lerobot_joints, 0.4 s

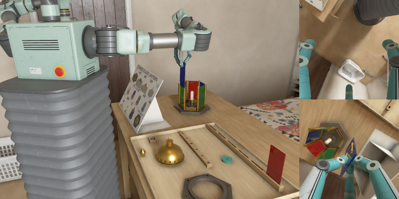R joints 82 66 -67 96 -143 134 39, 468 -445 1084, 1 -3 -100, -50 86 -3, 1, tips 0 -10 147, 6 5 146, -6 5 146. L joints 117 43 -91 114 -106 121 -136, 410 189 1204, 0 0 -100, -98 -22 0, 142, tips 0 82 147, 71 -41 147, -71 -41 147. Torso joints 435. Base. Camera -814 -596 1371, 90 24 -35, 24 -97 -4
{"right_j1.pos": 82.2, "right_j2.pos": 66.4, "right_j3.pos": -67.4, "right_j4.pos": 96.2, "right_j5.pos": -143.3, "right_j6.pos": 134.1, "right_j7.pos": 38.6, "right_grip.pos": 1, "right_thumb_x.pos": 0.0, "right_thumb_y.pos": -10.1, "right_thumb_z.pos": 146.7, "right_index_x.pos": 6.1, "right_index_y.pos": 4.8, "right_index_z.pos": 146.4, "right_middle_x.pos": -6.1, "right_middle_y.pos": 5.0, "right_middle_z.pos": 146.0, "left_j1.pos": 117.4, "left_j2.pos": 42.8, "left_j3.pos": -91.3, "left_j4.pos": 113.7, "left_j5.pos": -105.8, "left_j6.pos": 120.6, "left_j7.pos": -136.3, "left_grip.pos": 100, "left_thumb_x.pos": 0.0, "left_thumb_y.pos": 82.0, "left_thumb_z.pos": 146.6, "left_index_x.pos": 71.1, "left_index_y.pos": -41.0, "left_index_z.pos": 146.5, "left_middle_x.pos": -71.1, "left_middle_y.pos": -41.0, "left_middle_z.pos": 146.5, "t1.pos": 435.2, "forward.pos": 0.0, "left.pos": 0.0, "turn_left.pos": 0.0}

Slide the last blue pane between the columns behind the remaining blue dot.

{"right_j1.pos": 82.4, "right_j2.pos": 56.1, "right_j3.pos": -73.3, "right_j4.pos": 84.7, "right_j5.pos": -141.2, "right_j6.pos": 124.0, "right_j7.pos": 43.7, "right_grip.pos": 0, "right_thumb_x.pos": 1.0, "right_thumb_y.pos": 3.6, "right_thumb_z.pos": 138.8, "right_index_x.pos": -3.9, "right_index_y.pos": -3.3, "right_index_z.pos": 139.4, "right_middle_x.pos": 5.0, "right_middle_y.pos": -3.9, "right_middle_z.pos": 138.8, "left_j1.pos": 117.5, "left_j2.pos": 42.8, "left_j3.pos": -91.1, "left_j4.pos": 113.8, "left_j5.pos": -105.7, "left_j6.pos": 120.7, "left_j7.pos": -136.2, "left_grip.pos": 100, "left_thumb_x.pos": 0.0, "left_thumb_y.pos": 82.0, "left_thumb_z.pos": 146.6, "left_index_x.pos": 71.1, "left_index_y.pos": -41.0, "left_index_z.pos": 146.5, "left_middle_x.pos": -71.1, "left_middle_y.pos": -41.0, "left_middle_z.pos": 146.5, "t1.pos": 435.1, "forward.pos": -0.1, "left.pos": -0.1, "turn_left.pos": 0.0}
